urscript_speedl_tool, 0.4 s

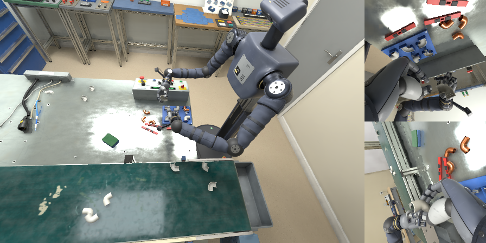R -30 780 700, 23 -18 -96, -55 78 -28, 21, tips 15 28 124, 23 64 125, 7 64 125, -9 41 63, -21 40 57. L 13 792 629, -28 -7 96, -17 -98 -12, 0, tips 15 -36 124, 16 -58 126, 6 -44 74, -10 -40 66, -22 -39 59. Base. Camera 1011, 11 83 55, 99 -13 0

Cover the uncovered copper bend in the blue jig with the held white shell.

speedl(in_tool([-0.047, -0.062, -0.022, -0.13, -0.56, 0.02]), a=5) # right
rq_move(208) # right
set_thumb([0.000, 0.000, 0.000]) # right
set_index([0.000, 0.000, 0.000]) # right
set_middle([0.000, 0.000, 0.000]) # right
set_ring([0.000, 0.000, 0.000]) # right
set_little([0.000, 0.000, 0.000]) # right
speedl(in_tool([0.000, -0.001, -0.014, 0.00, 0.00, 0.00]), a=5) # left
rq_move(255) # left
set_thumb([0.000, 0.000, 0.000]) # left
set_index([0.000, 0.000, 0.000]) # left
set_middle([0.000, 0.000, 0.000]) # left
set_ring([0.000, 0.000, 0.000]) # left
set_little([0.000, 0.000, 0.000]) # left
set_base([0.000, 0.000, 0.000])
